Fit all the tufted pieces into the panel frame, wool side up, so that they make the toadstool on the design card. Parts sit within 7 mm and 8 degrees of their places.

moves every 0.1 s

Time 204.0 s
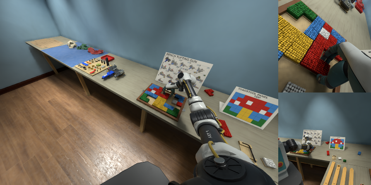C544 R571644394500600501416500555034t515522624i524571625m506570626r490543556l478542551e582598304 E474538

Rt500499500i500501500m500501500
Rt500497500i500503500m500503500
Rt500495500i500505500m500505500
Rt500495500i500506500m500507500r500498504l500499504
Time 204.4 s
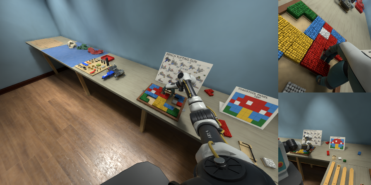C544 R571644394500600501416500555043t515517624i524575626m506575626r490543556l478541551e582598304 E474538

Rt500497500m500504500l500499503
Rr500498507l501498506
Rr500499504l501500503
Rm500500499r500500504l500500503
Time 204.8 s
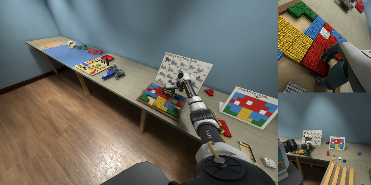C544 R571644394500600501416500555048t515515624i524578626m506578626r490541563l478540557e582598304 E474538

Rt500501500r500500502l500500502
Rr500500502
Rr500500502
Rl501500501
Rr500499501
R499498498
Rl500499501
R499497498
R499497498
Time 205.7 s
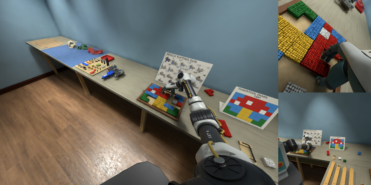C544 R570644394500600501416500555047t515516624i524578626m506578625r490540566l479539560e582598304 E474538

hold
hold
R499489498
R499479498t500506500i500494500m500495500
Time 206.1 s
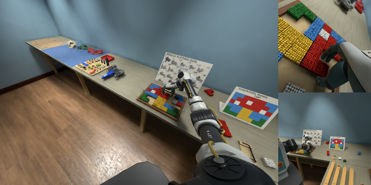C544 R570642394500600501416500555047t515516624i524578626m506578625r490540566l479539560e582598303 E474538

R497468498500501500500t500512500i500488500m500489500
R493461497500503500500i500488500m500489500
R486457496500506500500t501504499i500498499m500499499l500500499
R478458495500510500500t500503500i500498500m500497500
